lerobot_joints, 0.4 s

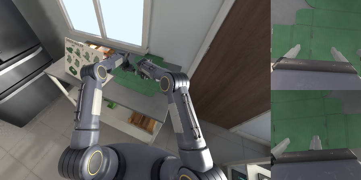R joints -24 76 -3 45 -39 54 62, 698 12 45, 38 -14 -91, -35 -94 0, 0. L joints 1 69 4 43 -20 46 -13, 754 165 46, 38 -14 -91, -35 -94 0, 110. Torso joints 579. Base. Head 8 52. Camera 50 12 705, 61 9 -79, 14 -99 0
{"right_j1.pos": -24.0, "right_j2.pos": 76.4, "right_j3.pos": -3.5, "right_j4.pos": 44.8, "right_j5.pos": -39.1, "right_j6.pos": 54.1, "right_j7.pos": 61.9, "right_grip.pos": 0, "left_j1.pos": 0.6, "left_j2.pos": 69.4, "left_j3.pos": 3.6, "left_j4.pos": 43.0, "left_j5.pos": -19.7, "left_j6.pos": 46.0, "left_j7.pos": -13.3, "left_grip.pos": 100, "t1.pos": 578.6, "forward.pos": 0.0, "left.pos": 0.0, "turn_left.pos": 0.0, "pan.pos": 8.1, "tilt.pos": 51.9}

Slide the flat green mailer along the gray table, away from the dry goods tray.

{"right_j1.pos": -23.9, "right_j2.pos": 76.7, "right_j3.pos": -3.6, "right_j4.pos": 44.8, "right_j5.pos": -39.2, "right_j6.pos": 53.6, "right_j7.pos": 62.0, "right_grip.pos": 0, "left_j1.pos": 0.8, "left_j2.pos": 69.6, "left_j3.pos": 3.6, "left_j4.pos": 43.2, "left_j5.pos": -19.7, "left_j6.pos": 45.6, "left_j7.pos": -13.3, "left_grip.pos": 100, "t1.pos": 578.7, "forward.pos": 0.0, "left.pos": 0.0, "turn_left.pos": 0.0, "pan.pos": 8.0, "tilt.pos": 51.8}
